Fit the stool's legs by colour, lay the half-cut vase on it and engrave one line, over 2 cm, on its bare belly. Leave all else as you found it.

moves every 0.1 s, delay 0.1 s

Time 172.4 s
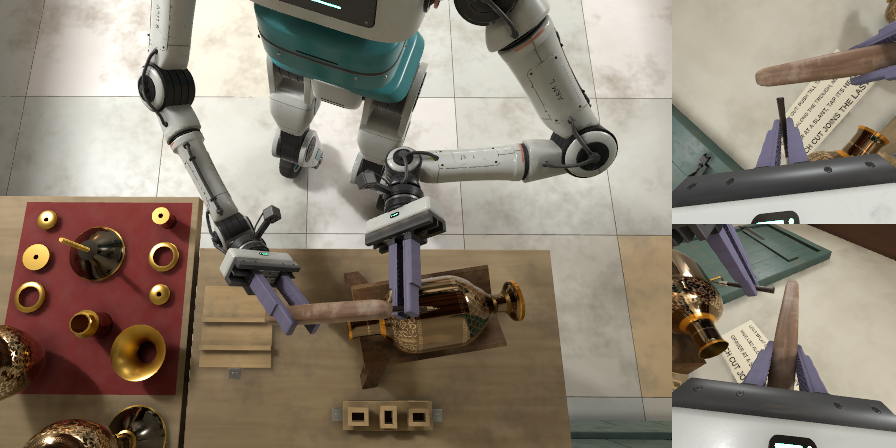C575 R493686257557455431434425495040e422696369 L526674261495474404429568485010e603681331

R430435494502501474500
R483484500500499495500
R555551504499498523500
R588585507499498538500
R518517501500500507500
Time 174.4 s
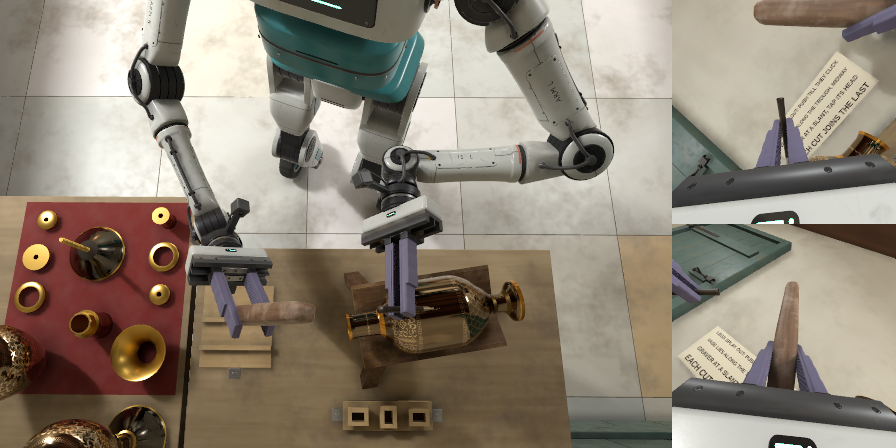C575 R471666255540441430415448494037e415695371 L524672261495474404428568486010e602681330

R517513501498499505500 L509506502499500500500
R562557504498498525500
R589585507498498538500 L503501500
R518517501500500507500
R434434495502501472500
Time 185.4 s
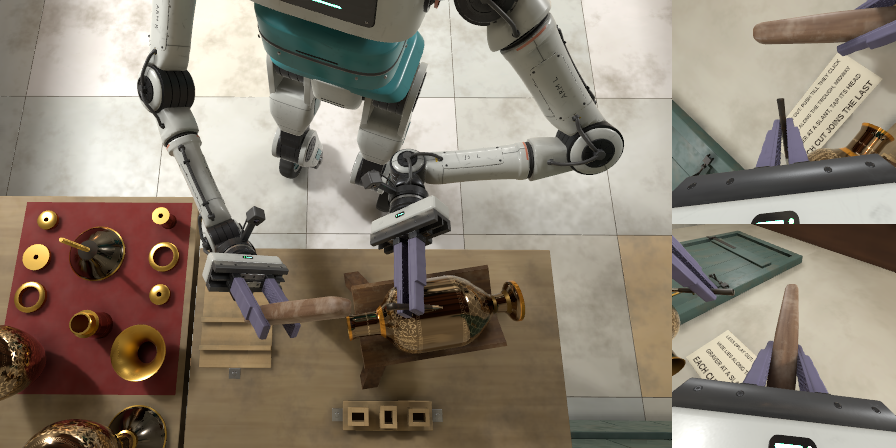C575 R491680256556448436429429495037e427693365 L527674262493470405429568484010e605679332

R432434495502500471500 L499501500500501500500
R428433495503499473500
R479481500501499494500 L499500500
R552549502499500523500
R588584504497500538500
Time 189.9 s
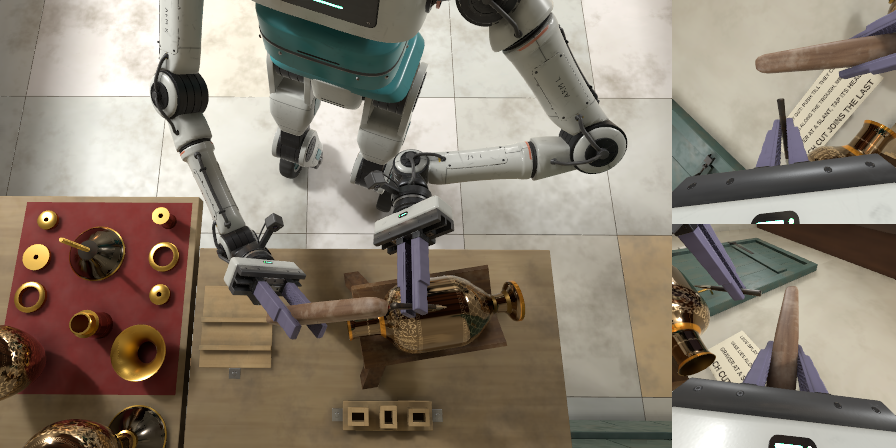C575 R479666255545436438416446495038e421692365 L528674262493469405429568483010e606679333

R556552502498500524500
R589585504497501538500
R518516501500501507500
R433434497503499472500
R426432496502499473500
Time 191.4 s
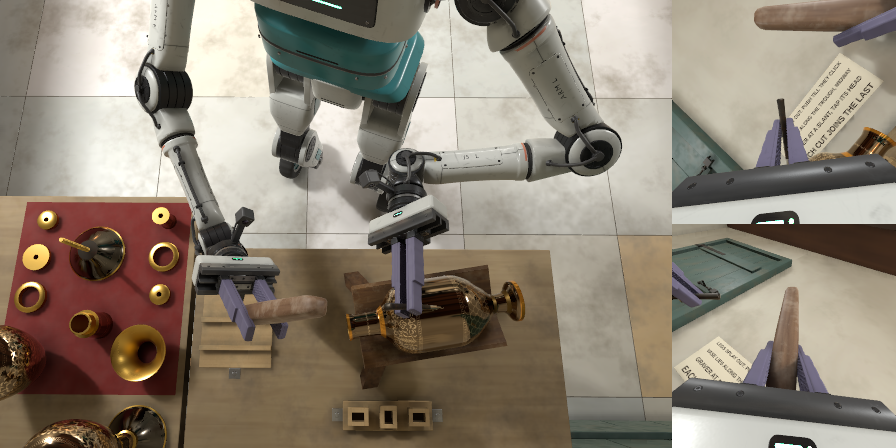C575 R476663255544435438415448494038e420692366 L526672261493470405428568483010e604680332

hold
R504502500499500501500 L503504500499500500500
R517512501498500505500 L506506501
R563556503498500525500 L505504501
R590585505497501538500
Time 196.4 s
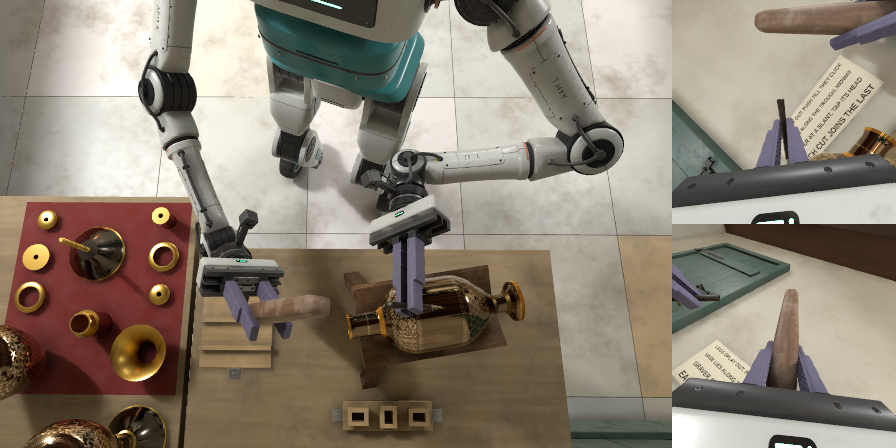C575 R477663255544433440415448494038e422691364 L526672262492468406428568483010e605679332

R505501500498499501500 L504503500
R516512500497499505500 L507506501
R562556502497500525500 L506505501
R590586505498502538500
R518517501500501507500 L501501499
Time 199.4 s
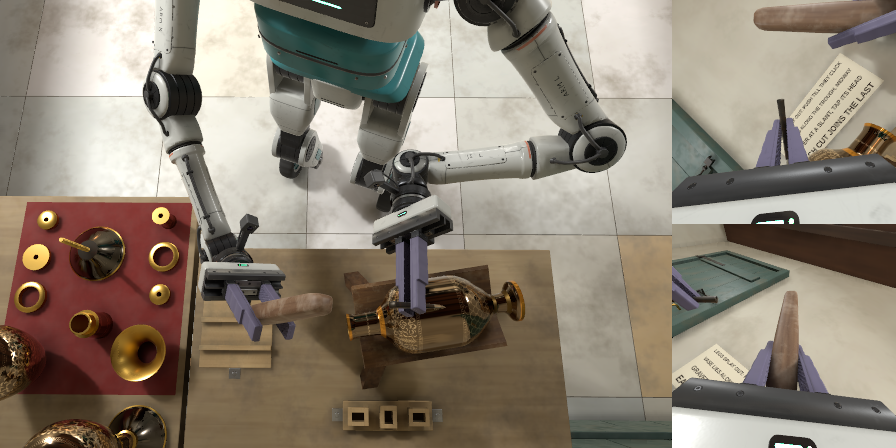C575 R482666255550433445418444495038e430688359 L528673262492468406429568483010e607679333

R518516501499501507500
R431432495503498471500 L500501500
R428434495502497474500
R482484501499499494500
R556551503498502522500
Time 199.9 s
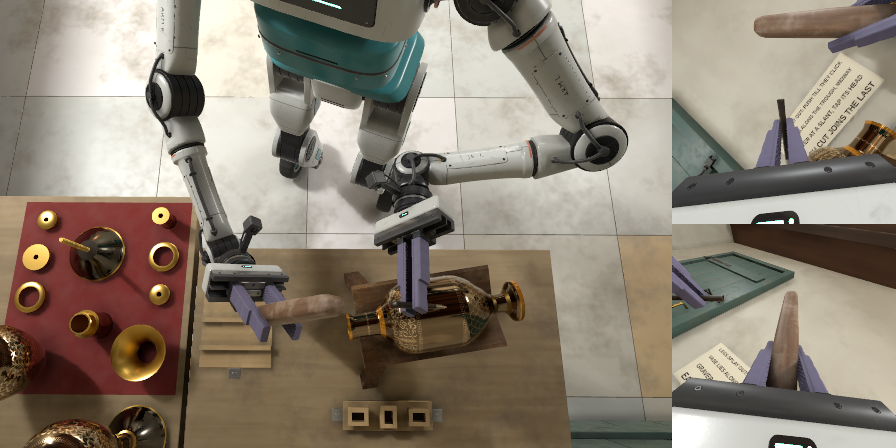C575 R478663255547431445415447494038e426688360 L528673262492467406429568482011e606679333

R590585505498503537500
R517517501500501506500
R431434495502498471500e465499505
R429435495502497475500e462498505
R483484499500498496500e489498501
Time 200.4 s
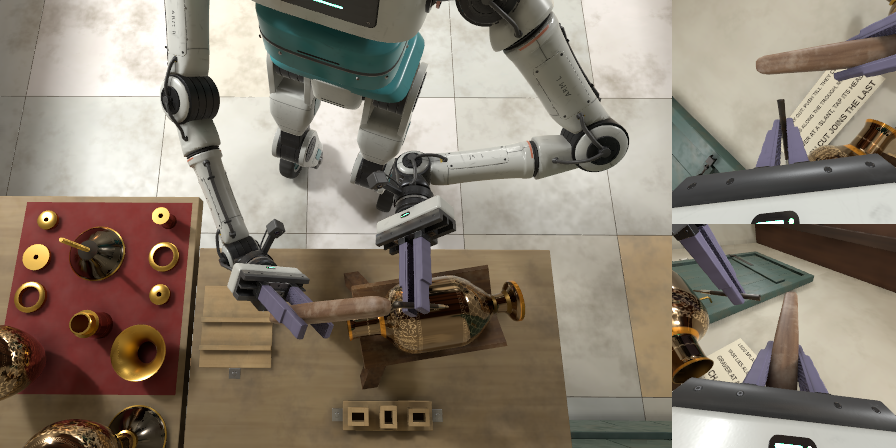C575 R481665255548431445416446495038e426688360 L528673262492467406429568482011e607679333

R556552503499502523500e523500494
R590585505498503538500e542499491 L501500499
R518517501500501507500e508501499 L498497499
R433435496502498472500e466501506 L493494500
R429434495502497473500e465499506 L492494500
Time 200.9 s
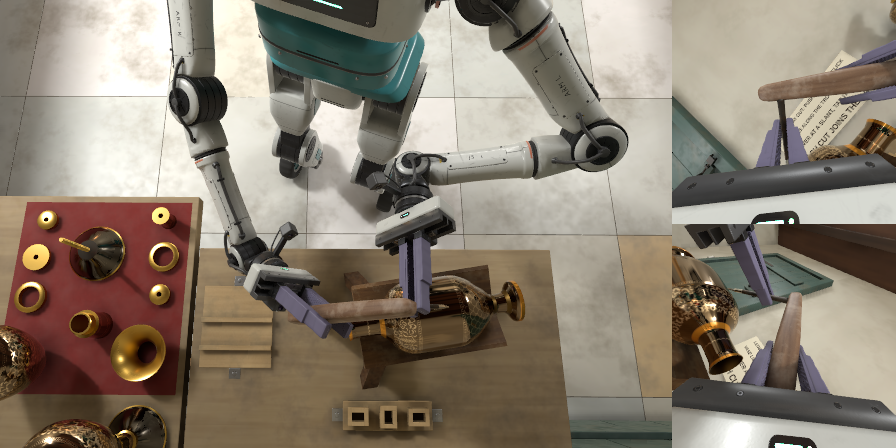C575 R493675255557439445425434496038e430688360 L528673262492468406429568482011e606679333

R471473500e486499502
Re498501500
R501500500
hold
R500499500500500499500
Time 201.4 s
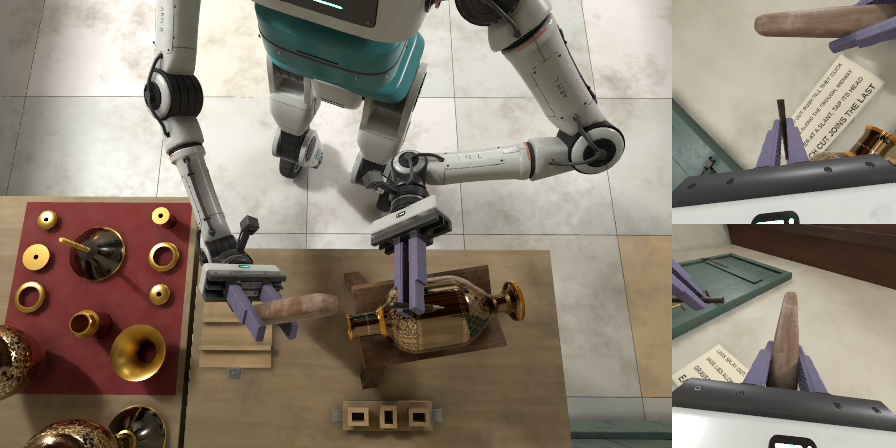C575 R479663255547431445416447494038e426688360 L527672262492467406429568482010e605679333

L500499500
L501500500
R501500500498500500500 L503503501
R511509500497500503500 L506506501
R559554503498501523500 L505504500
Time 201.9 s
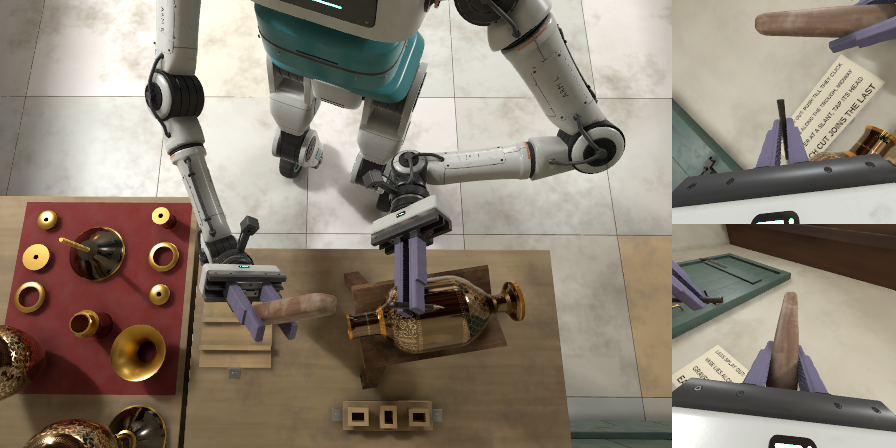C575 R480663255547430447415447495038e429687359 L528673262492467406429568483010e606679333

R589585506499503537500
R518516501500501507500 L501501500500500500500
R433434494502497472500
R427433494501497474500
R478480500500499494500
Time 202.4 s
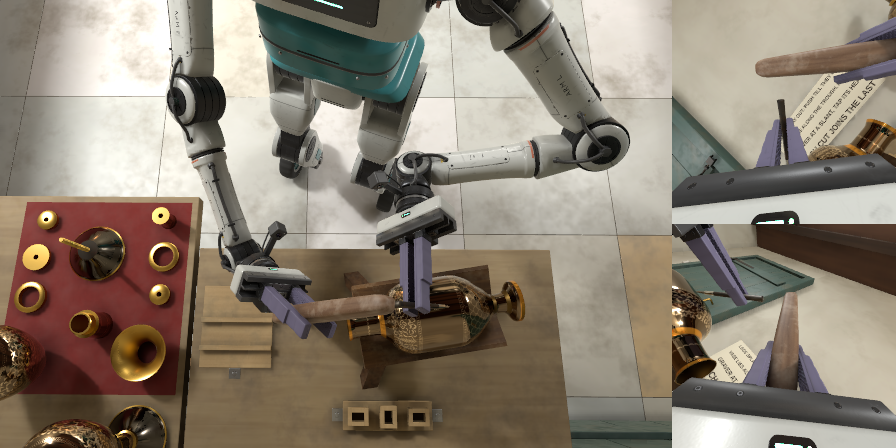C575 R482665255548430447416446495038e430687359 L528673262492467406429568482011e607679333

R552549503499502522500
R588585505498503537500
R518516501500500507500
R432432494502497471500e460500505
R426432494502497473500e459500503
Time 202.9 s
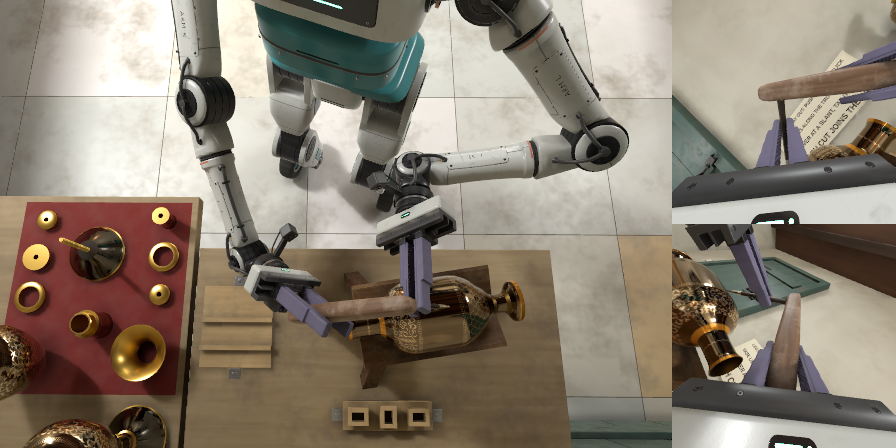C575 R493674256557437447424435497038e432687358 L529673262492467406429568482011e607679333

R478481499501498494500e485500502
R552548503500502522500e520501496
R588584506498504537500e541499493
R518517502499501507500e510500498 L497498499
R431433494502497471500e467500505 L494494500
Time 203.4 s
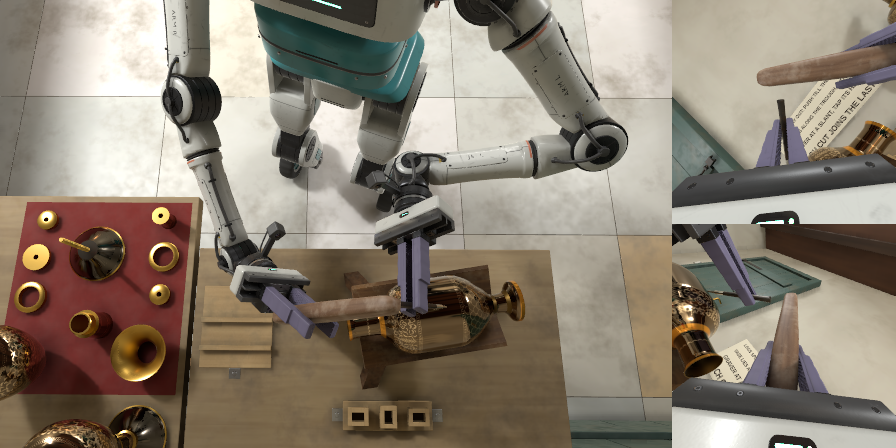C575 R500682256563443447432427498039e437687357 L529673262493467406429568482011e606679333

R427433494501497473500e464498504 L493494500
R470472500 L497497500
hold
R501499500500500499500
hold
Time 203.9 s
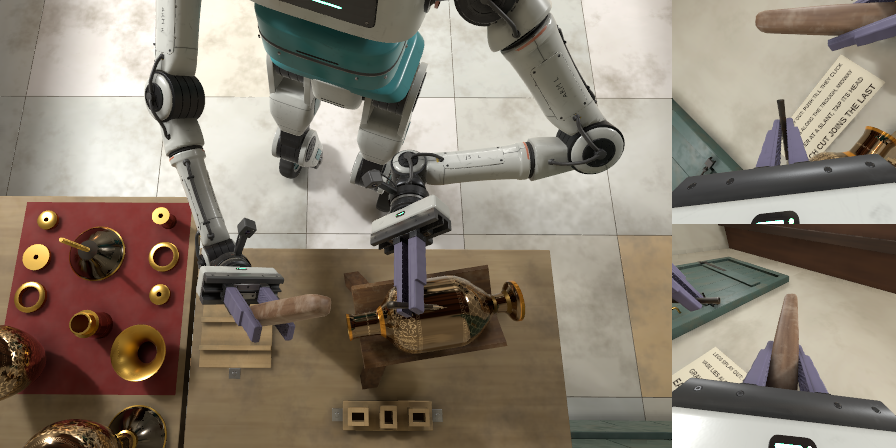C575 R479661254547429448415448494038e427686359 L527672262492467406429568482011e605679333

R500500500500500499500
hold
hold
R504500502499500501500 L504503501
R518509504497500506500 L507506501
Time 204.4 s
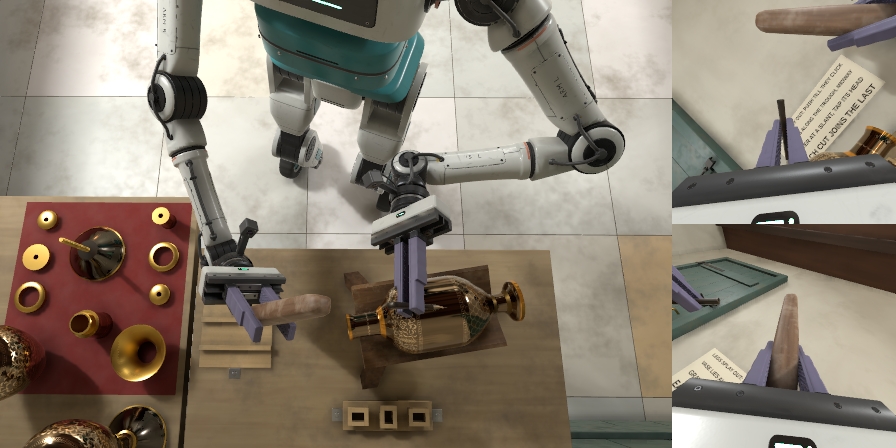C575 R479662255546428448414449494038e428686358 L527672262492467406429568482010e606679333

R564555506497501526500
R595590507499503540500 L502502500
R566564505500502528500
R527525503500500513500
hold
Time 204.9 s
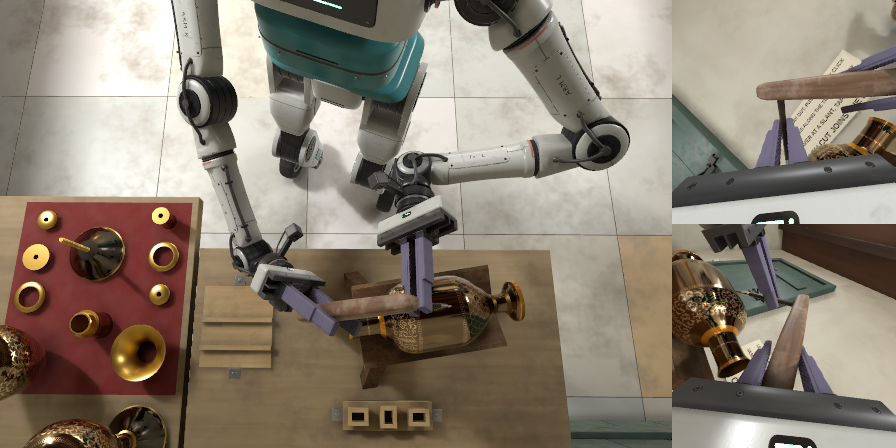C575 R505686257566447447437422499050e444686357 L530673263493466406429568481011e607678334

hold
R514506504497496511500
R514504505496494513500
R509500505497495511500
R504495504497496507500
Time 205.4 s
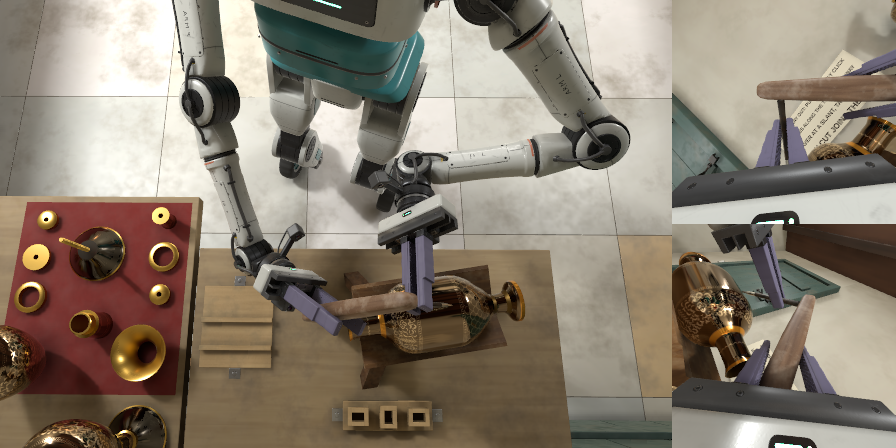C575 R505686257569449448439421497052e441686356 L530673263493466406429568481011e607678334

R498491501497497503500
R494488500498498500500
R491487500499498498500
R486485500499498496500
R478478498500499493500
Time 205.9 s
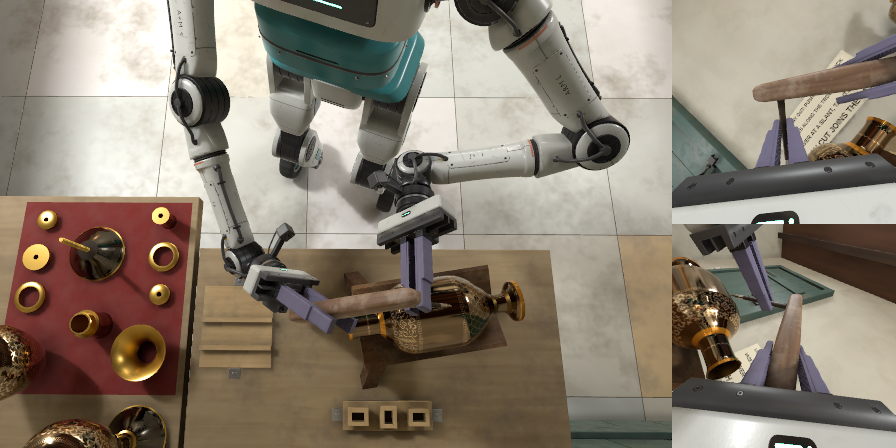C575 R501679258567444452435424497038e438685356 L529674262493467406430569482011e607679334

R470470497500499489500
R468469498500499488500
R471472498500499489500
R483483499500500493500
R494493499
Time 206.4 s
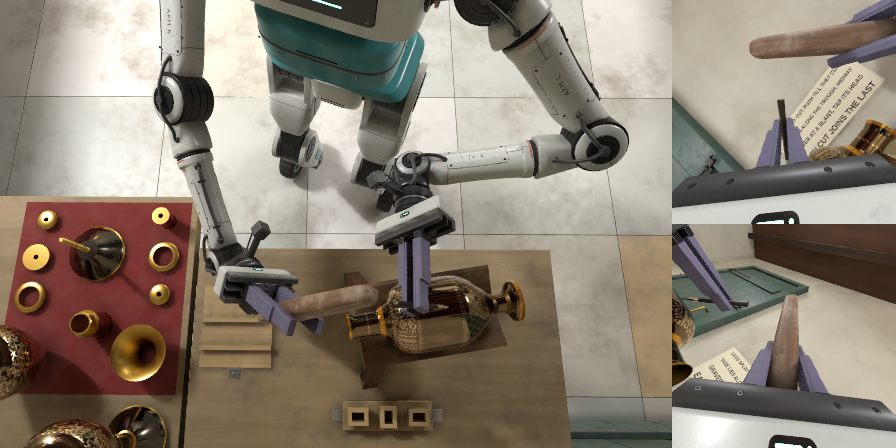C575 R486666257557433453422438495038e430685357 L529673262492467406429568482011e607679333

R499499500500500499500
R500500500
hold
hold
R497498502504504498500
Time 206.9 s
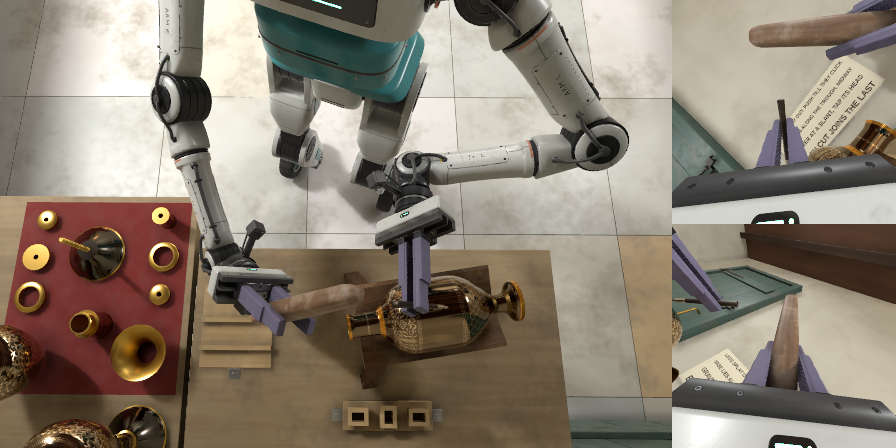C575 R486665257556432453421439495038e431685357 L529673262492467406429568482011e607679333

R493495506507507496500
R490494509508508495500 L499501499501500501500
R491494509509509495500e481522529
R498501510510509498500 Le499498497
R546545509507504519500
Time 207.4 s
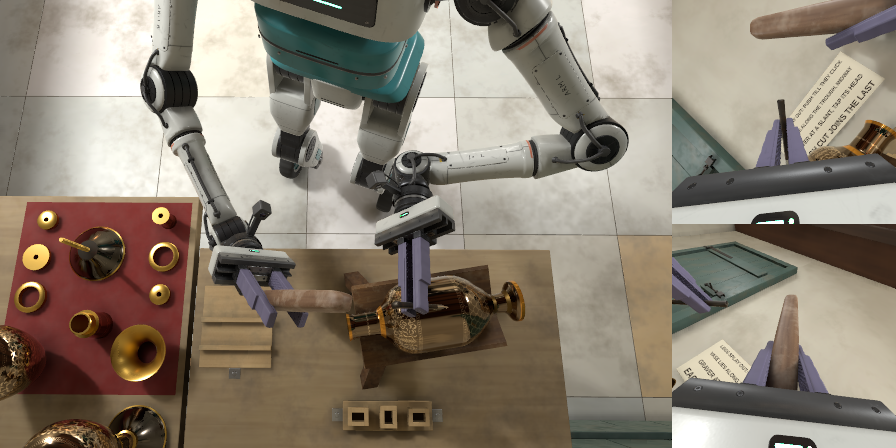C575 R482663260543437436417445498038e419697372 L529673262492468406429568482011e607678333

R588585506504498537500
R528526501500499510500
R438437498498502473500
R427430498498502472500 L497500500
R472473500499500491500
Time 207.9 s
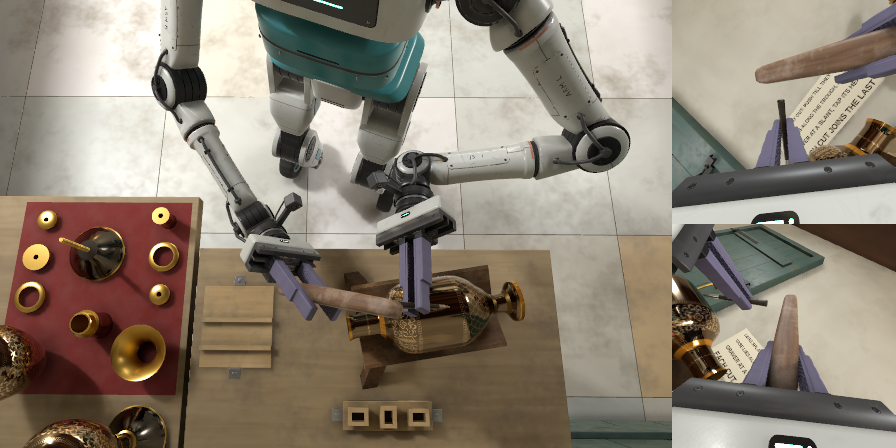C575 R484665261541440432417444499038e420699374 L529673262492468406429568483011e607678333

R546542501501498519500
R591586503502496538500
R528527501501499511500
R436437497499503473500
R427431498498502471500
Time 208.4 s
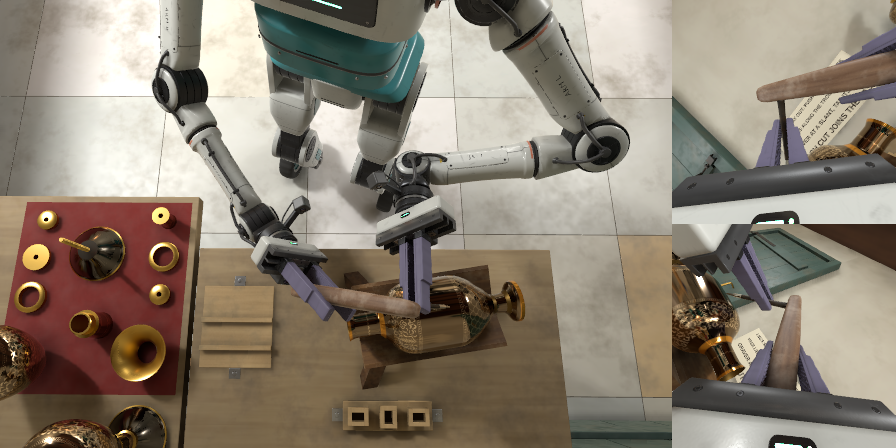C575 R499679262555451432431428497038e424698371 L529673262493468406429568482011e607678333

R473474500499500490500
R546542500501498519500
R591586502502496538500
R527527501501499511500 L498498499
R435436498499503473500 L495494499
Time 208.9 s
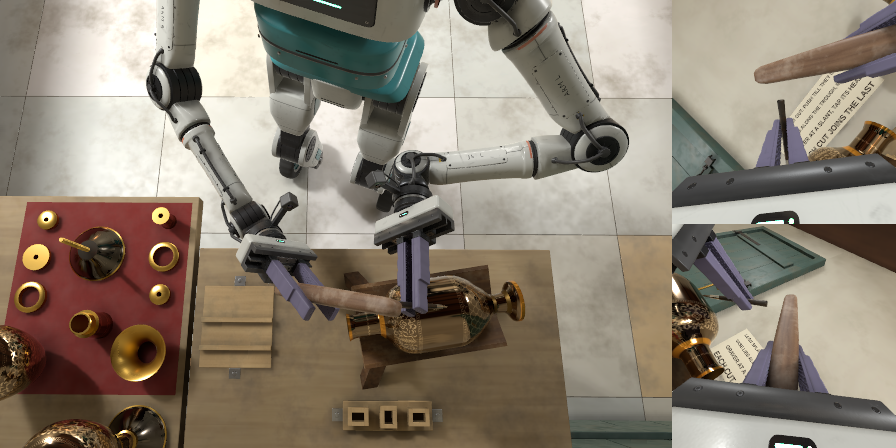C575 R501681262556452433433426497039e424698371 L529673262493468406429568482011e606678333

R427431498498502473500 L493493500
R468471500
hold
R501499500
R500499501500501499500
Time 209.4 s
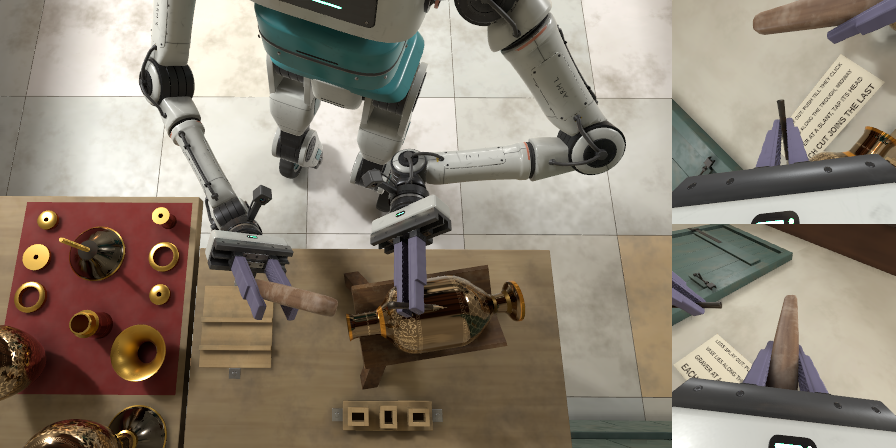C575 R480661261539438432415447499038e419698374 L527672262492468406428568483011e606679332

hold
hold
R500505502499500500500 L504503500
R509518504499499505500 L506506501
R557561504501496525500 L505505501
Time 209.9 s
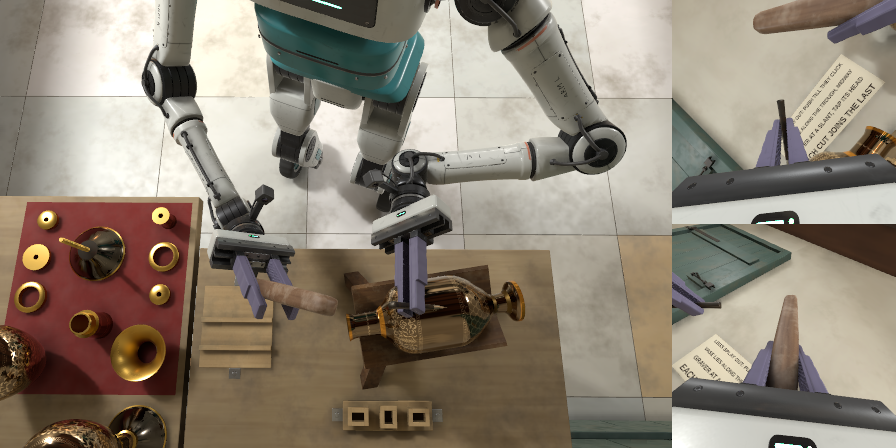C575 R480663262539437433415447500038e419699374 L528672262492468406428568483011e606678333

R588587504503495538500
R518517500501500507500
R433435497499503472500
R428432497498502474500
R479480500499500494500
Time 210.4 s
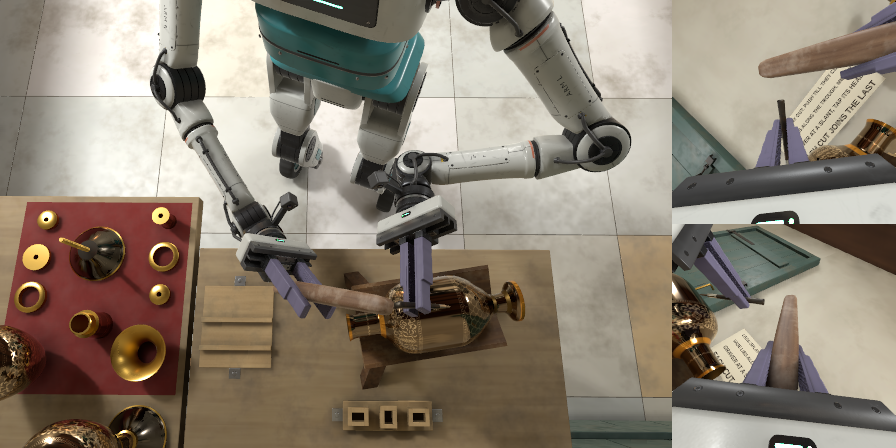C575 R482666262541438433416445500038e419699374 L529673262492468406429568483011e607678333

R553549501502498522500
R588584503503496537500
R517517501501499507500
R432434497498503472500
R428433497498503473500
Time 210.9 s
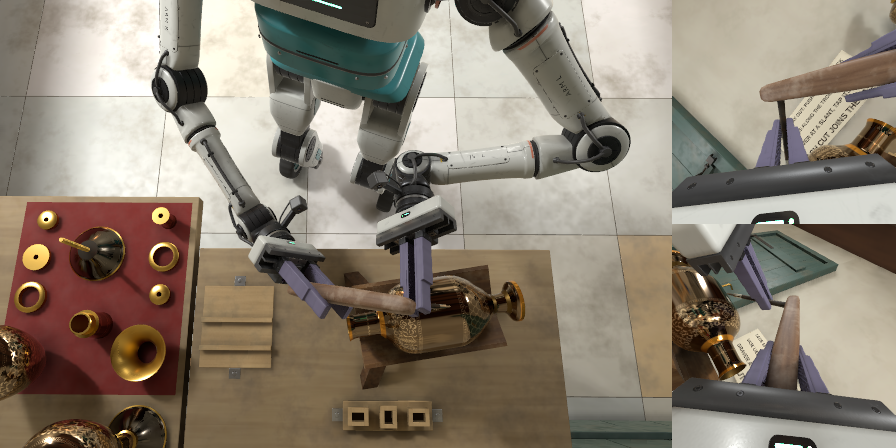C575 R497680263554449433430429497038e423698372 L529673262493468406429568482011e607678333

R479480500499500493500
R552548501502497521500
R588584503503496537500 L500500499
R518517501501500507500 L497497499
R431433497498504471500 L494494500
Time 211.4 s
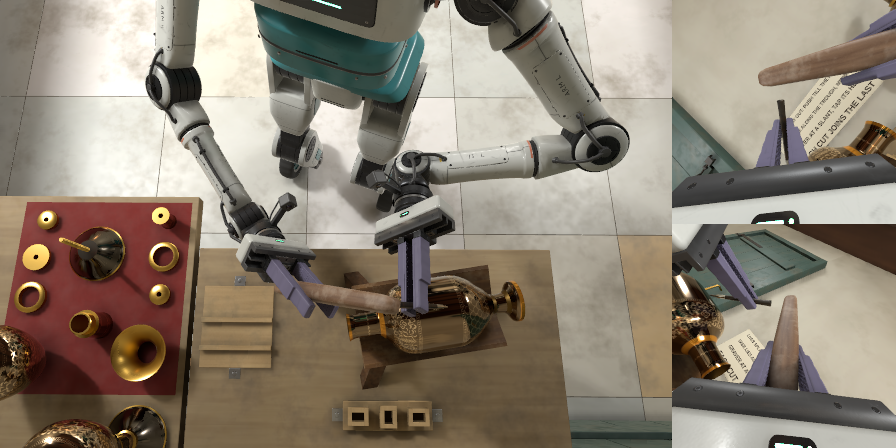C575 R499682263557452433433426497039e423698372 L529673262493468405429568482011e606678333

R429434498498502473500 L494494500
R472474501499500490500
hold
hold
L499499501
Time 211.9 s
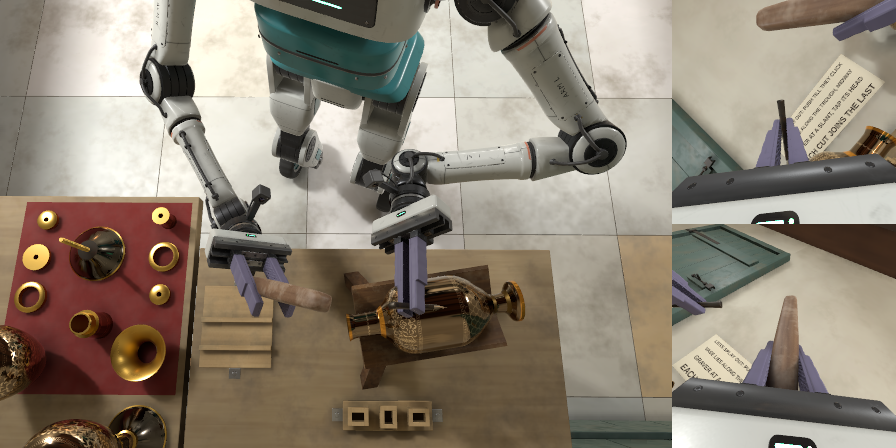C575 R478662262538436433414448500038e418699374 L527672262492468406428568483011e606678332

hold
L501500500
R501499500499500500500 L504503500
R511508500499499504500 L506506501499500499500
R558553501501497524500 L504505501
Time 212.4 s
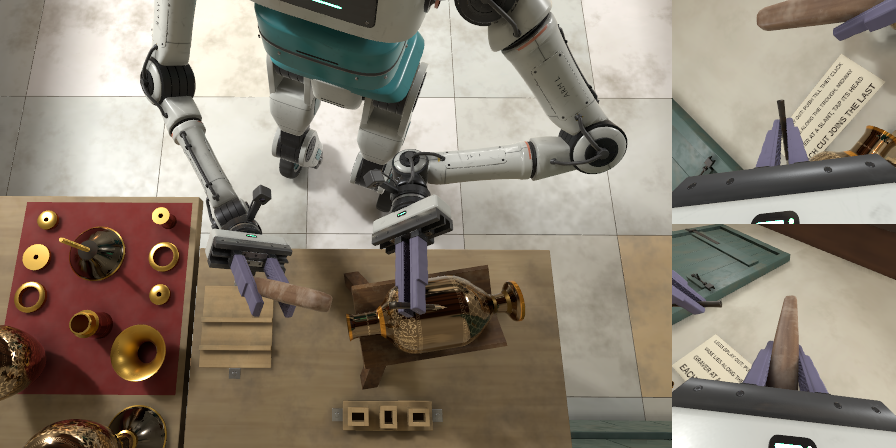C575 R479663262539436434415448500038e419698374 L528672262492468406428568483011e607678333

R588584503503496537500
R518517501501500506500
R431432497498503471500
R430434497499502474500 L498500500500501501500
R483485500500500496500 L499500500
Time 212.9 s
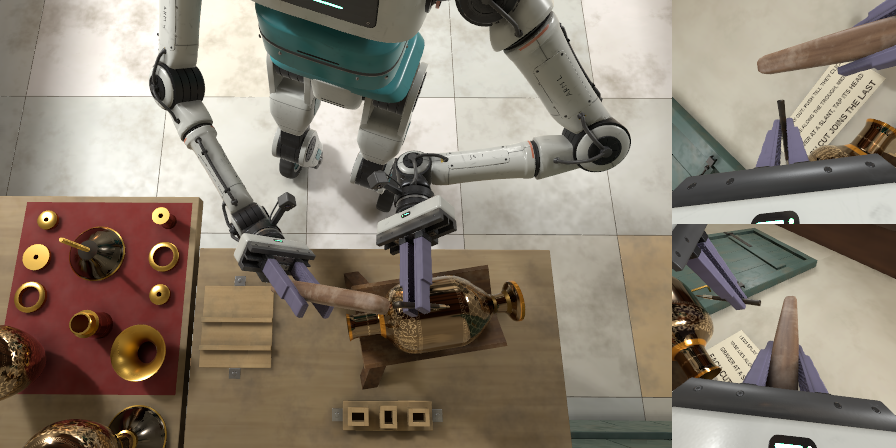C575 R481664262540437434416446501038e419698374 L529673262492467406429568482011e607678333

R556552501502497524500
R590585502503496538500
R517517501500500506500
R433434499498503471500
R431435498498502474500
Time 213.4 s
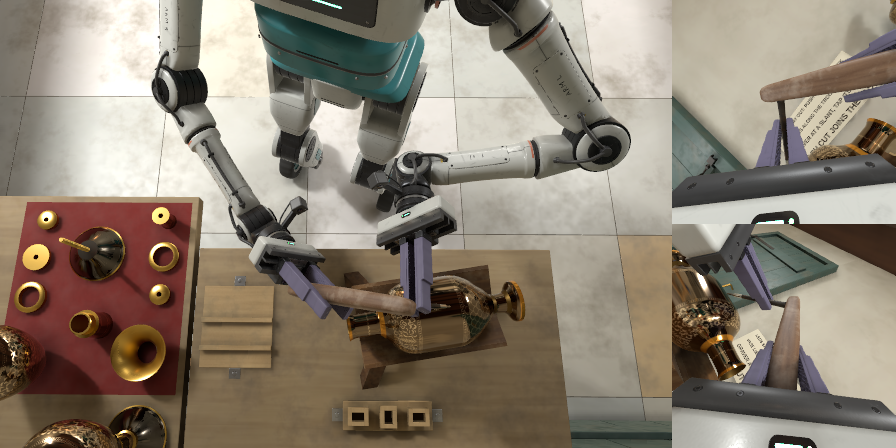C575 R492675263550444433425434499038e421699373 L529673262492467406429568482011e607678333

R484485500500500495500
R555552501502497523500
R589585502503495538500
R517517500500499507500 L497497499
R434435498498503473500 L492494500
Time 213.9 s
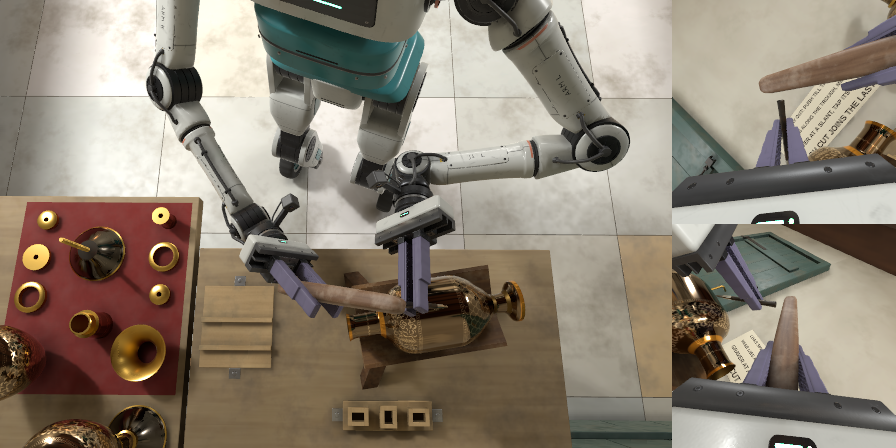C575 R500683263557451434433425497040e424698371 L530673262493467406429568482011e607678333

R430434498498503474500 L493493500
R472474501499501490500
R497497500
hold
hold
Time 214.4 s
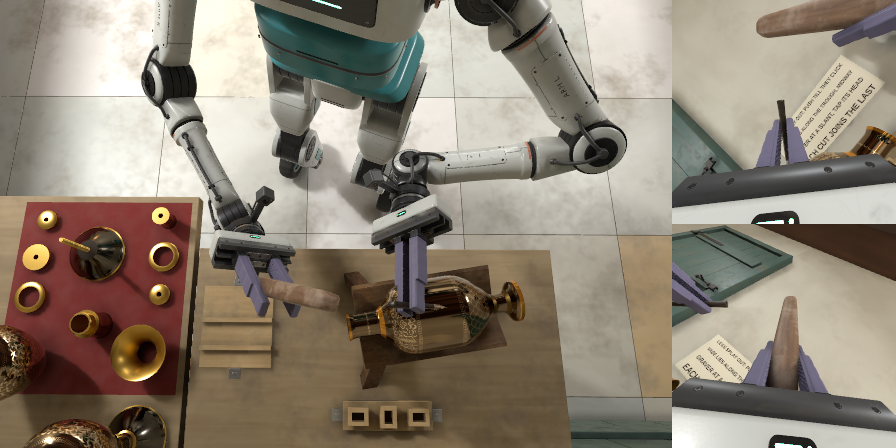C575 R480663262540436434415447500038e419698374 L527671262492467406429568483011e606678332

hold
R499497501499500499500 L504504501
R506504501499499502500 L507507501
R554550501501497522500 L506505501499500500500
R587584502503496536500 L502501500
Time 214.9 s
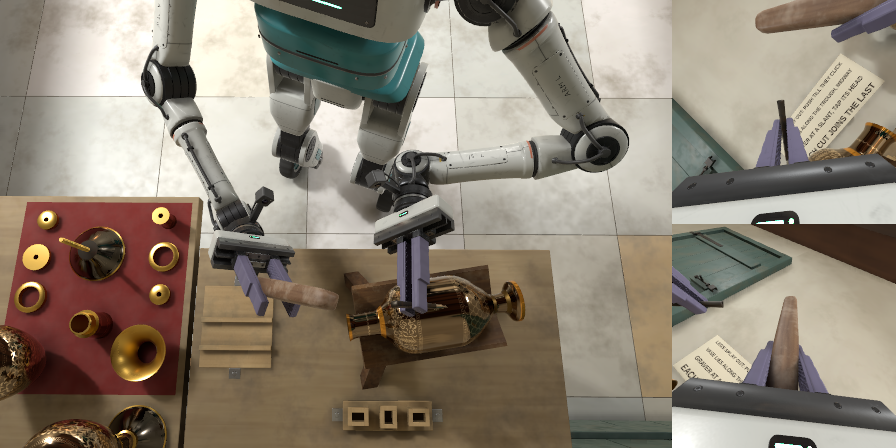C575 R481664263541436435416446500038e419698373 L528673262492467406429568483011e607678333

R518518501501500507500
R431433498499503472500
R430435498499502473500
R484485500499500495500
R557552501502497523500
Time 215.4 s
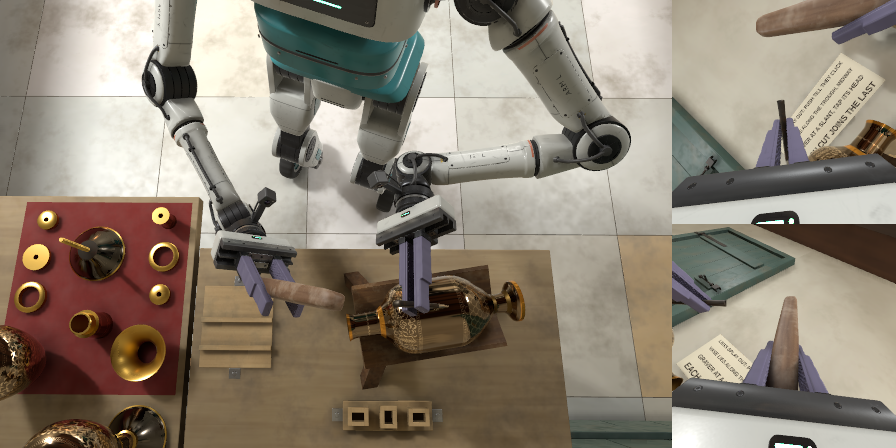C575 R479663263540436435415447500038e419698373 L528673263492466406429568482011e607678333

R590585502503496538500
R518517501500500507500
R433434498498503472500
R430436498499502474500
R483486500500500495500
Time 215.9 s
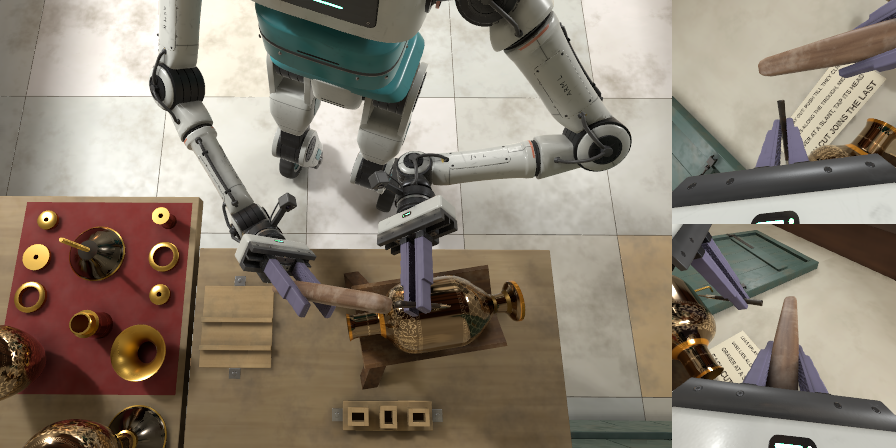C575 R482665263541437435417445501038e419698373 L529673262492466406429568482011e607678333

R556553501502497523500
R590585502502496538500
R518517500500500507500 L498497499
R434435498499503473500 L492494500
R430434498498502474500 L492493500
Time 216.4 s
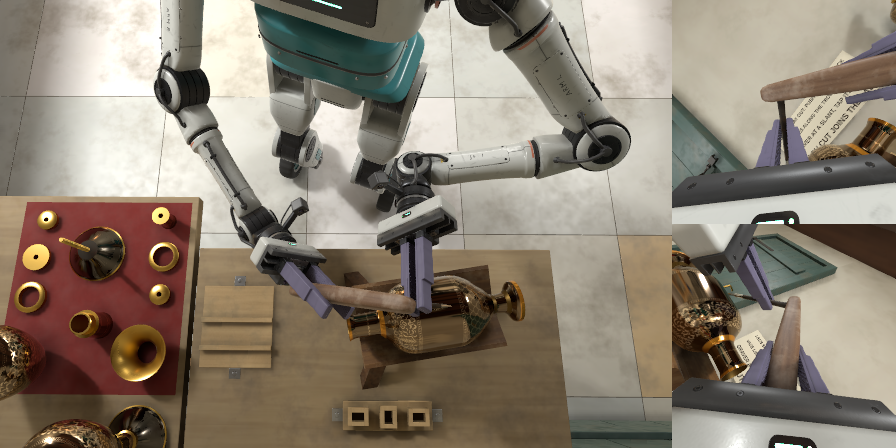C575 R493676263550444434425434499038e422699373 L529673262492467406429568482011e606678333

R472474501
hold
hold
hold
hold
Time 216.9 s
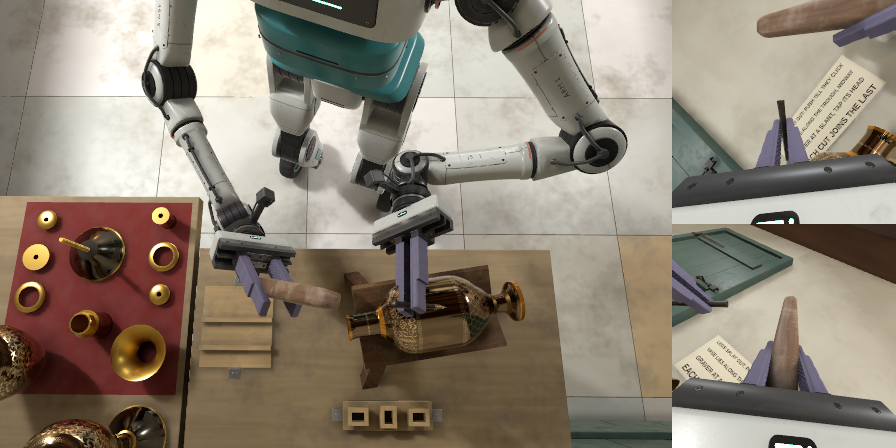C575 R480664263540436435415447501038e419698373 L527671262492466406429568482011e606679332

R498496500500500498500 L504504501
R505501500500500501500 L506506501
R554548501502497522500 L505504501
R587583502503496536500
R517517500500500506500 L501501499
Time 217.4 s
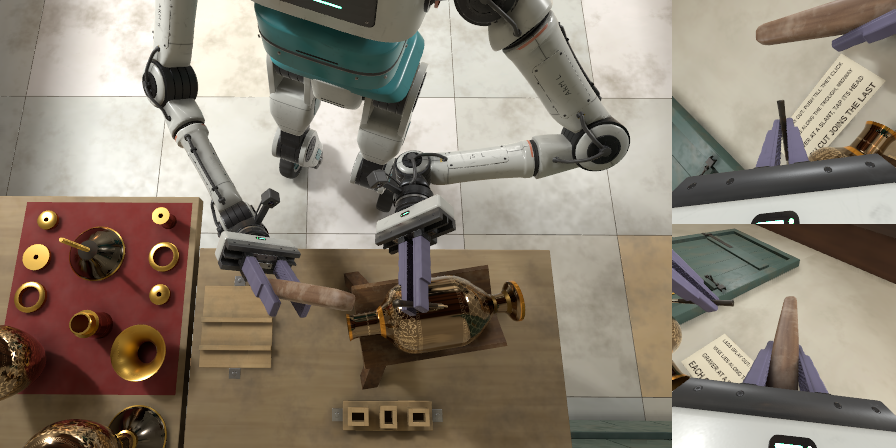C575 R495677263554446435428430498038e424697370 L529673263492466406429568482011e607678333

R431432497498503471500
R429434498498502475500
R482485501499500495500
R555552501501498522500
R590585502503496537500
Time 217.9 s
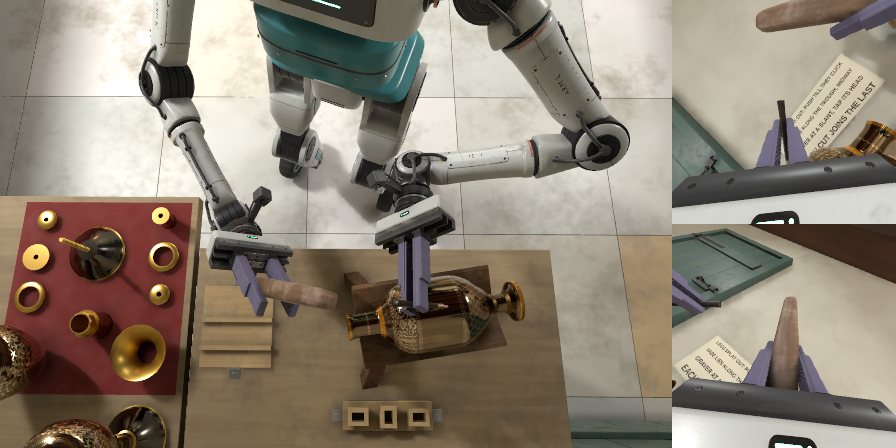C575 R481664263542437435416445500038e419698373 L529673263492466406429568482011e607678333

R518517501501500506500
R432434498498503471500
R430436498498502474500
R484485500500500495500
R556552500502498523500
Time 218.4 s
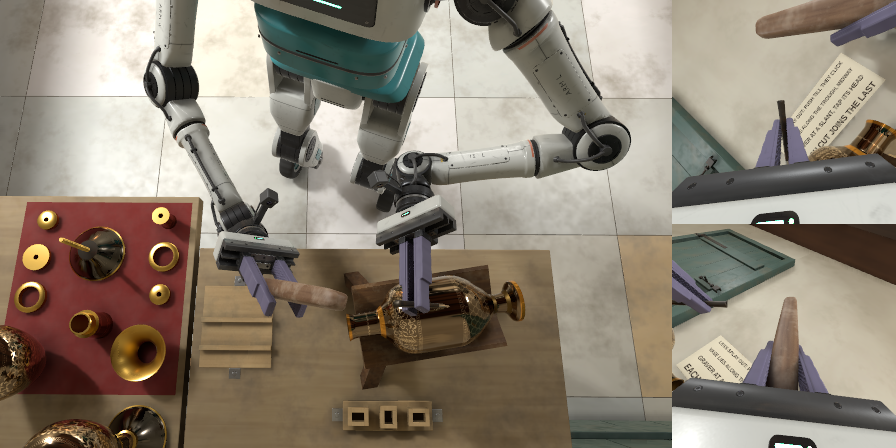C575 R480663263540435435415447500038e419698373 L529673263492466406429568482011e607678333

R590585502503496538500
R517517500501499507500 L497497499
R433435498499503473500 L492494500
R429434498498502475500 L493493500
R472474501499500491500
